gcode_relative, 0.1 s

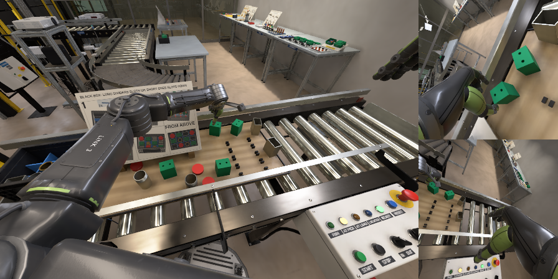R 404 -295 436, 0 0 -100, 100 0 0, 96, tips 15 -12 123, 21 106 124, 4 106 125, -13 107 122, -28 104 102. L 676 81 99, 2 21 -98, -100 10 0, 37, tips 15 -11 124, 15 -82 125, 6 -44 74, -10 -40 66, -22 -39 60. Base. Head 10 47. Camera 103 12 558, 67 12 -73, 17 -98 0

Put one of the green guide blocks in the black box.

T2 G91 G1 X1.0 Y0.6 Z-0.8 A0.0 B0.0 C0.0 S37.1
